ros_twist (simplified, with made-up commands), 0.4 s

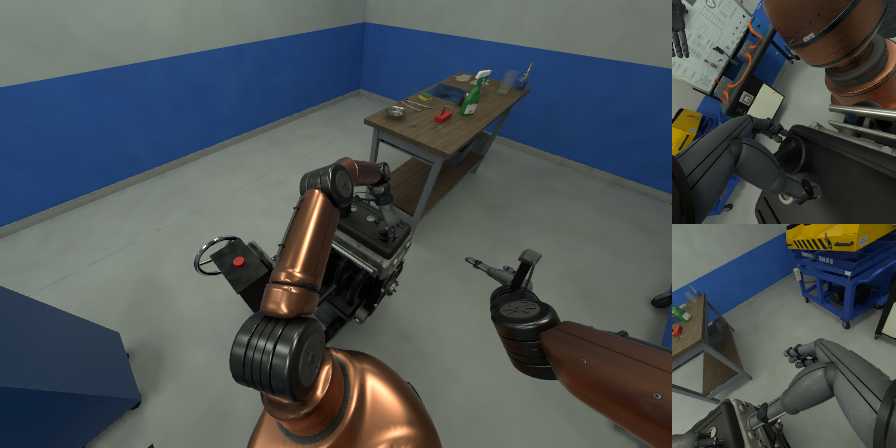R 440 -1 1186, 53 72 -45, 63 -69 -35, 81, tips 13 -10 103, 18 89 104, 3 90 105, -11 90 102. L 524 293 964, 1 -1 -100, 30 95 0, 72, tips 17 6 103, 20 -78 105, 5 -79 105, -8 -34 55. Camera 36 56 1605, 46 46 -76, 71 -71 0

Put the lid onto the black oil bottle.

right_twist: {linear: {x: 0.000, y: -0.002, z: -0.001}, angular: {x: 0.00, y: 0.00, z: 0.00}}
right_gripper: {position: 0.081}
right_thumb: {thumb_x: 0.000, thumb_y: 0.000, thumb_z: 0.000}
right_index: {index_x: 0.000, index_y: 0.000, index_z: 0.000}
right_middle: {middle_x: 0.000, middle_y: 0.000, middle_z: 0.000}
right_ring: {ring_x: 0.000, ring_y: 0.000, ring_z: 0.000}
left_twist: {linear: {x: -0.001, y: -0.001, z: 0.041}, angular: {x: 0.00, y: 0.00, z: 0.00}}
left_gripper: {position: 0.062}
left_thumb: {thumb_x: -0.011, thumb_y: -0.016, thumb_z: 0.003}
left_index: {index_x: -0.001, index_y: 0.003, index_z: -0.001}
left_middle: {middle_x: 0.001, middle_y: 0.002, middle_z: -0.001}
left_ring: {ring_x: 0.000, ring_y: 0.000, ring_z: 0.000}
